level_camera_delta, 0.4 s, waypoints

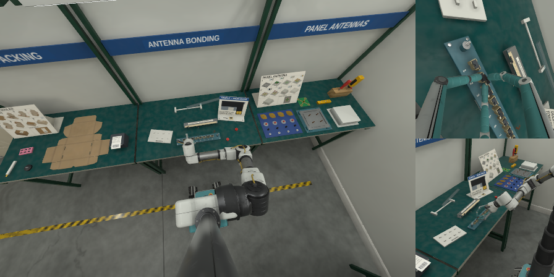R -174 1106 498, -16 78 61, 74 -31 59, 15, tips 0 -14 199, 12 7 199, -12 7 199. Base. Camera 1161, 0 91 41, 100 0 0

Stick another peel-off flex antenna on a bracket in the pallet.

R501516500499501499501t500500500i500499500m500500500
